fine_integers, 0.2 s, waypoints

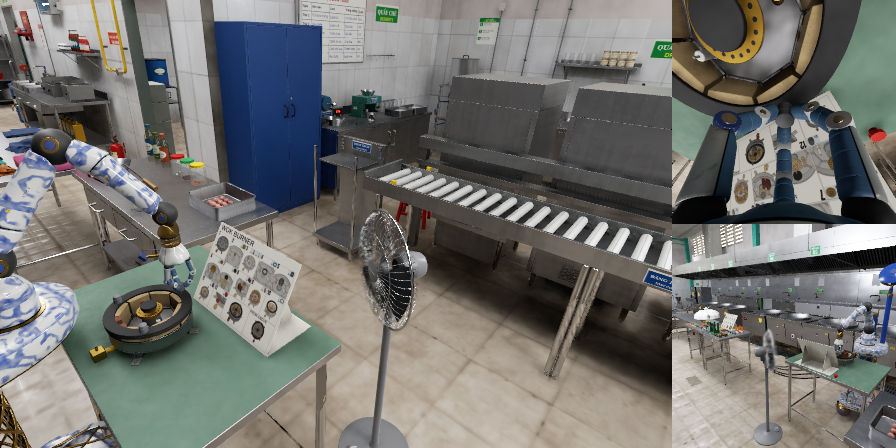R 421 -248 134, 0 -5 -100, 98 19 -1, 18, tips 0 -16 146, 15 9 146, -15 9 147. Base. Camera -287 -1165 880, 81 40 -44, 45 -89 3
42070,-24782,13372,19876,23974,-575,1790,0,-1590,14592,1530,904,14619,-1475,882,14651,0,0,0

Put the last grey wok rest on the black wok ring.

42164,-24921,12121,19868,23967,-571,405,0,-631,14124,154,167,13920,-184,76,13920,0,-5,0
